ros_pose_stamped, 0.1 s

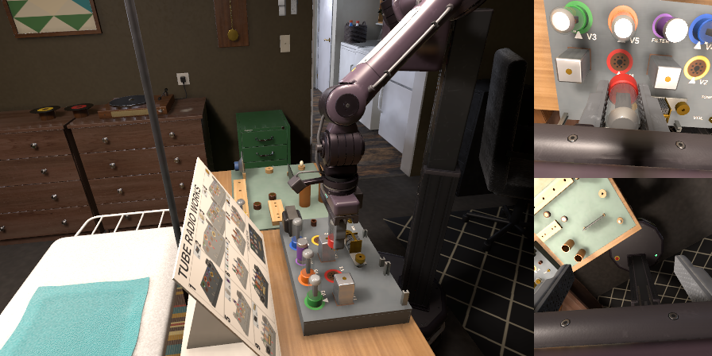R 435 88 574, 0 0 -100, 0 -100 0, 110. L 137 677 150, 0 -1 -100, 47 -88 1, 30. Base. Camera 41 1250 595, 35 -81 -46, -93 -37 -5
right_pose: {position: {x: 0.4354, y: 0.0885, z: 0.5738}, orientation: {x: 1.000, y: 0.001, z: -0.001, w: 0.001}}
right_gripper: {position: 0.1100}
left_pose: {position: {x: 0.1365, y: 0.6766, z: 0.1502}, orientation: {x: 0.970, y: 0.243, z: -0.002, w: 0.004}}
left_gripper: {position: 0.0302}
base: {forward: 0.0000, left: 0.0000, turn_left: 0.000}

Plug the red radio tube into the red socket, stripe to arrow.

right_pose: {position: {x: 0.4359, y: 0.0882, z: 0.5738}, orientation: {x: 1.000, y: 0.001, z: 0.000, w: 0.001}}
left_pose: {position: {x: 0.1355, y: 0.6815, z: 0.1199}, orientation: {x: 0.970, y: 0.243, z: -0.001, w: 0.002}}
left_gripper: {position: 0.0003}
base: {forward: -0.0001, left: -0.0001, turn_left: 0.000}
